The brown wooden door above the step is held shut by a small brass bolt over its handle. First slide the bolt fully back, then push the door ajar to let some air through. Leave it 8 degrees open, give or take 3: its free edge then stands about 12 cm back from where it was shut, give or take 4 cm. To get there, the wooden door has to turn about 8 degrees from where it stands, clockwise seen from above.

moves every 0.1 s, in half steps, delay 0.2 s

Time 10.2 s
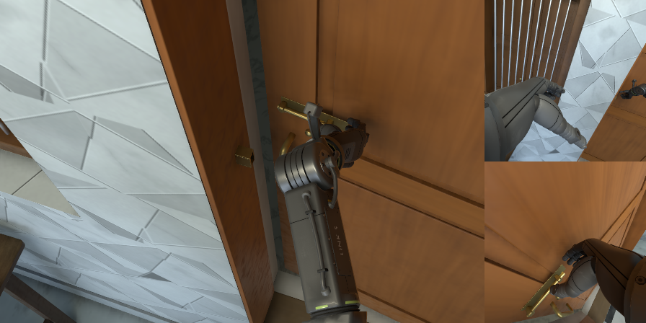C562 R518740386477558578594533503053t513507605i518572605m503572605r490573602l477574592e512724275 L342711299586548518511517402081t513510603i518411604m503411605r489410602l476412586e281751225

R490486370e518480382
R496486376e511480383
R500486384e509492395
R502486399e505498411
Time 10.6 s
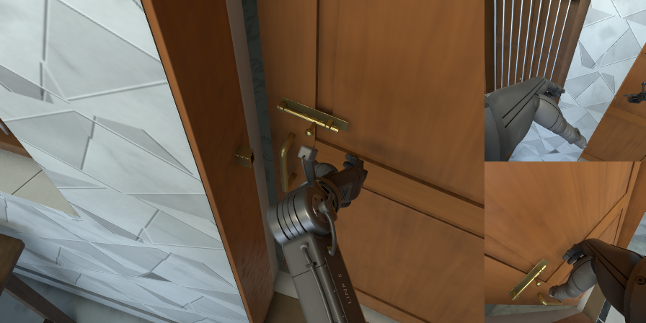C562 R515737367477557579594533504055t513506605i518573605m503573605r490573602l478573592e516723257 L342711299586548518511517402081t513510603i518411604m503411605r489410602l476412586e281751225

R503488419
R503492446
hold
R501498487
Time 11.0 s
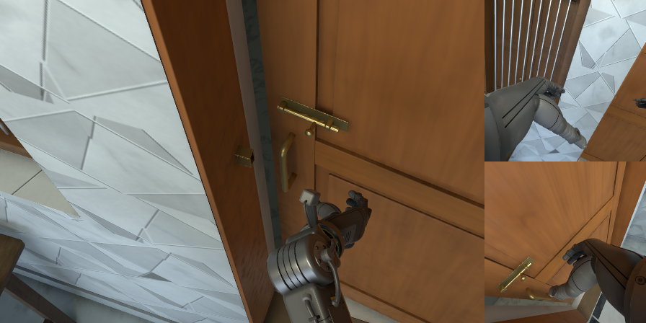C562 R515735352477557579594533503055t513506605i518573605m503573605r490573602l478572592e517723245 L342711299586548518511517402081t513510603i518411604m503411605r489410602l476412586e281751225

hold
hold
hold
hold
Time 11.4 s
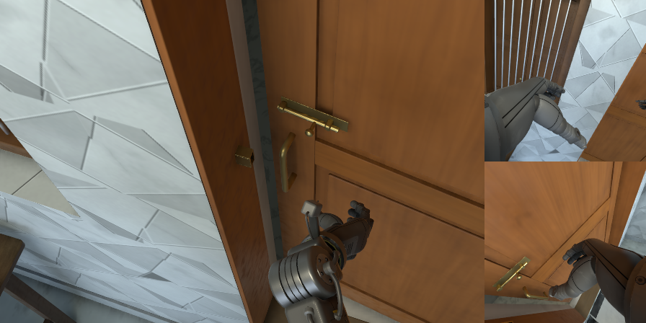C562 R515735350477558578594533503055t513506605i518573605m503573605r490573602l478572592e517723243 L342711299586548518511517402081t513510603i518411604m503411605r489410602l476412586e281751225

hold
hold
hold
hold
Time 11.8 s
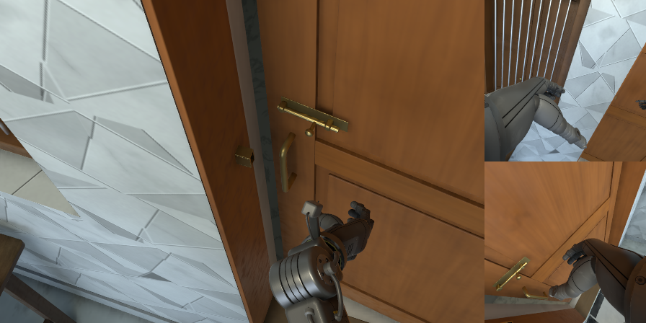C562 R516735350477558578594533503055t513506605i518573605m503573605r490573602l478572592e517723243 L342711299586548518511517402081t513510603i518411604m503411605r489410602l476412586e281751225

hold
hold
hold
hold
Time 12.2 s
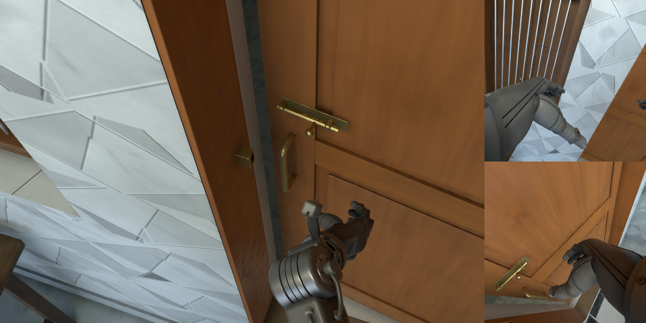C562 R515735350477558578594533503055t513506605i518573605m503573605r490573602l478572592e517723243 L342711299586548518511517402081t513510603i518411604m503411605r489410602l476412586e281751225

hold
hold
hold
hold
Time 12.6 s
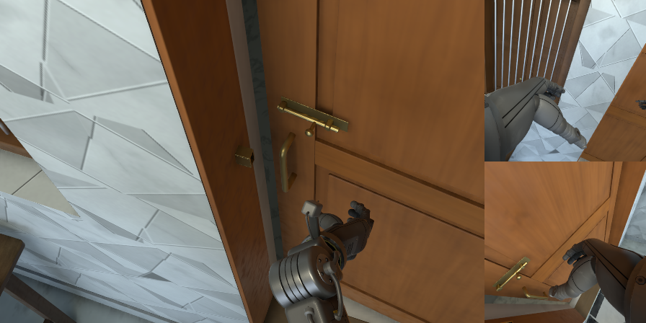C562 R516735350477558578594533503055t513506605i518573605m503573605r490573602l478572592e517723243 L342711299586548518511517402081t513510603i518411604m503411605r489410602l476412586e281751225

done
